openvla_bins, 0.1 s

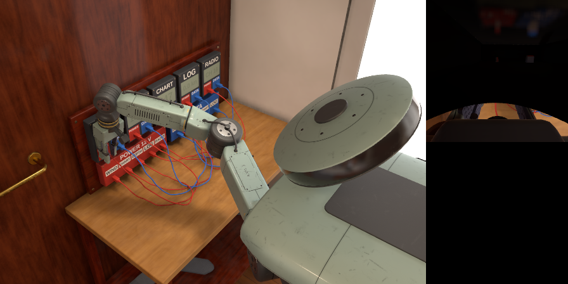R -351 39 1348, -17 68 71, 62 -49 62, 26. Base. Camera 1832, 0 -80 -61

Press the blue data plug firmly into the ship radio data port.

128 126 127 128 128 128 56 128 128 128
